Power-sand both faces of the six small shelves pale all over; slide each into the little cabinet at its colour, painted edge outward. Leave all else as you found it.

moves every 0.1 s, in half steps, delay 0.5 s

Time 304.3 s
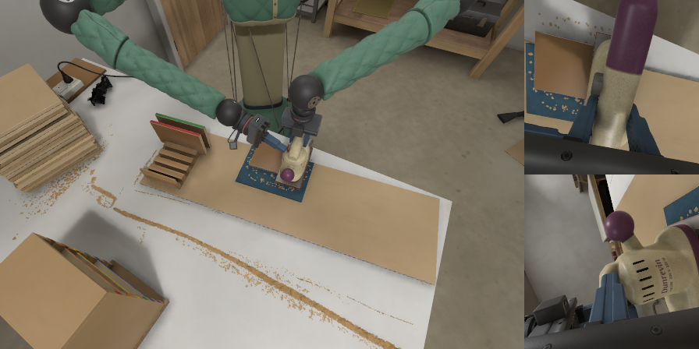C560 R519671374582522447481598512000e373592439 L531677384501600499594499466035e634595453

hold
R501496502
hold
hold
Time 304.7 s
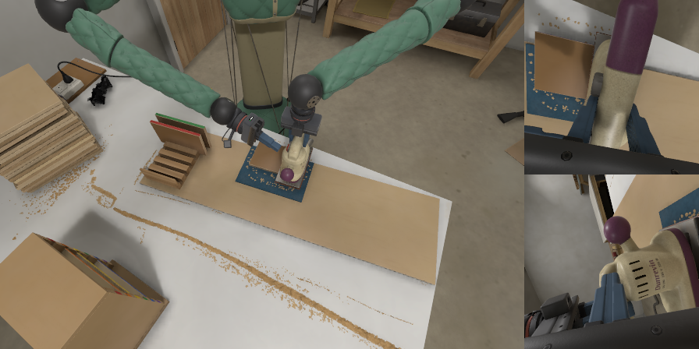C560 R515671375581522446482598512000e369592442 L531676384501600499594499466035e634594453

hold
hold
hold
hold
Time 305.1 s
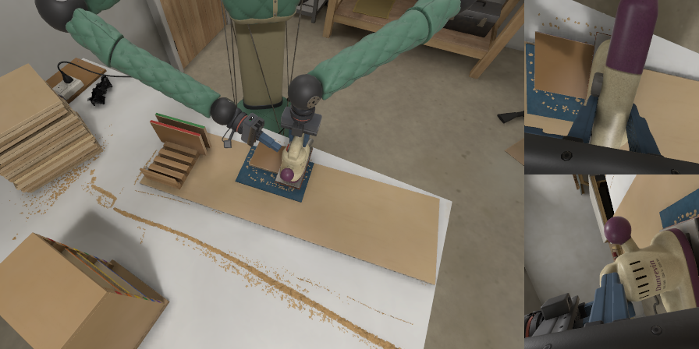C560 R515671375581522446482598513000e369592442 L531676384501600499594499466035e634594453

hold
hold
hold
hold
